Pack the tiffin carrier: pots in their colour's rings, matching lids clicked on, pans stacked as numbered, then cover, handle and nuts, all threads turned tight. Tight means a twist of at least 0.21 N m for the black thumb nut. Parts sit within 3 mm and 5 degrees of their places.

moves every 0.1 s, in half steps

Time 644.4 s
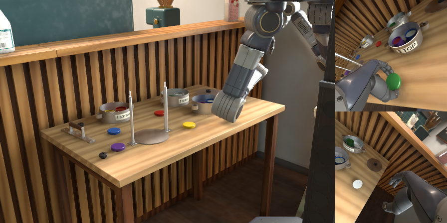C520 R619582685500600500432500573053t515513624i524581625m506581625r490540566l478539559e683588645 L563636607500600499591499458047t515484624i523422625m506421625r490460562l479461556e548600528

L469424536500504500500r500500497l500500498e562522514
L458444545500508500500t501486498r500500497l500500498e581524514
L452474546501510502500e542514519
L448486547501512502500r500499498l500499498e473496535
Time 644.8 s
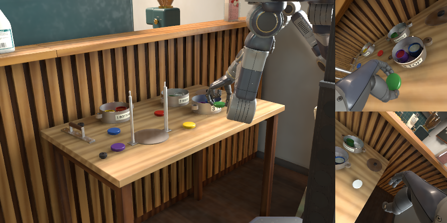C520 R619582685500600500432500573053t515513624i524581625m506581625r490540566l478539559e683588644 L553626617500600499588499453047t515484624i523422626m506422625r490460558l479460553e561604532

L438490564501516502500e425480550
L423494581502516499500e413468557
L417496588502516499500r499499499l500499499e419462557
L415498589503516501500e429458555
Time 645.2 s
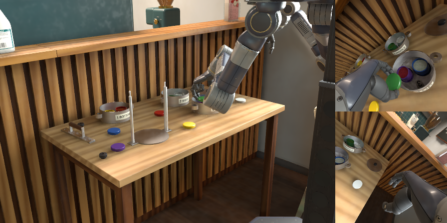C520 R618582685500600500432500573053t515513624i524581625m506581625r490540566l478539559e683588645 L537625635500600498581499442047t515484624i523422626m506422625r490459557l478459552e543597544

L417500588503516501500e439456553
L414500587502516499500r500499499l500499499e448452553
L414500587502516499500e454450557
L412500587503516501500e462446561
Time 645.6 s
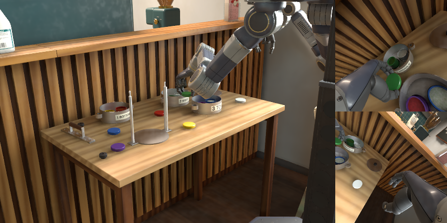C520 R619582685500600500432500573053t515513624i524581625m506581625r490540566l478539559e683588644 L518625655500600499573499432047t515484624i523422626m506422625r490458556l478458551e531587557

L414502585503516501500
L418502579502516499500
L434500561501512502500
L454500540501508502500
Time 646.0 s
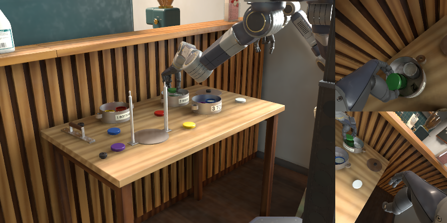C520 R619582685500600500432500573053t515513624i524581625m506581625r490540566l478539559e683588644 L503625671501600499566499425047t515484624i523422626m506422625r490458556l478458551e528575571

L473502518
hold
L496500495503500501500
hold
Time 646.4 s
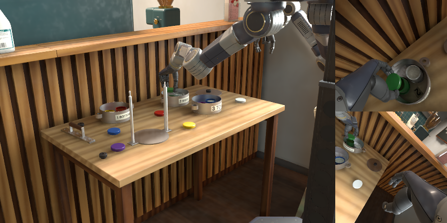C520 R619582685500600500432500573053t515513624i524581625m506581625r490540566l478539559e683588644 L501625673500600500565499424047t515484624i523422626m506422625r490458556l478458551e528573574

hold
L498510496
L498524496501500502500
L500530496
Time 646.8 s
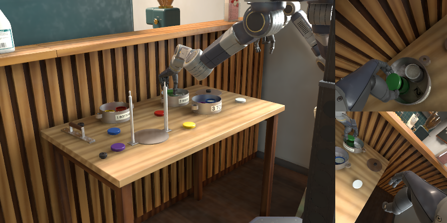C520 R619582685500600500432500573053t515513624i524581625m506581625r490540566l478539559e683588644 L500628673500600500565500424047t515484624i523422626m506422625r490458556l478458551e528574574

L500526496
L501520497
L499518498
L501510497
